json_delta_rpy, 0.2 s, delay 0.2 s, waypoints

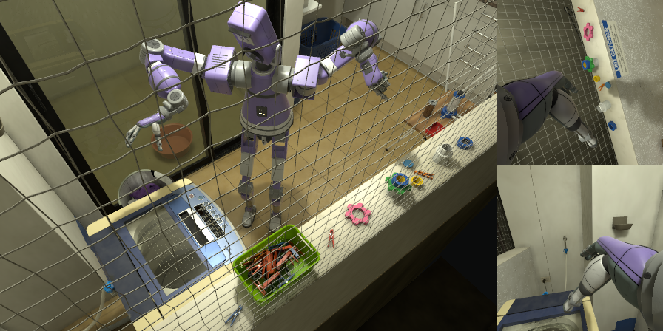R 494 -366 1290, 74 -1 -68, 35 -85 39, 96, tips 15 -12 123, 21 106 124, 4 106 125, -13 107 122. L 131 491 1428, -24 78 -58, -96 -11 26, 71, tips 15 12 123, 15 -104 124, 6 -44 75, -10 -40 66. Base. Camera 1266 245 2300, -60 -16 -79, -22 97 -2

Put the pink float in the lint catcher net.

{"right": {"position": {"x": -0.9, "y": -0.6, "z": 0.6}, "rotation": {"roll": -0.1, "pitch": 0.0, "yaw": 0.0}}, "left": {"position": {"x": 32.1, "y": -3.1, "z": -20.9}, "rotation": {"roll": -0.1, "pitch": 0.1, "yaw": -0.1}, "grip": 0.64, "thumb": {"thumb_x": 0.0, "thumb_y": -5.0, "thumb_z": 1.0}, "index": {"index_x": 0.0, "index_y": 5.0, "index_z": 1.0}, "middle": {"middle_x": 0.0, "middle_y": 0.0, "middle_z": -0.1}, "ring": {"ring_x": 0.1, "ring_y": 0.0, "ring_z": 0.2}}, "base": {"forward": 0.0, "left": 0.1, "turn_left": 0.0}}
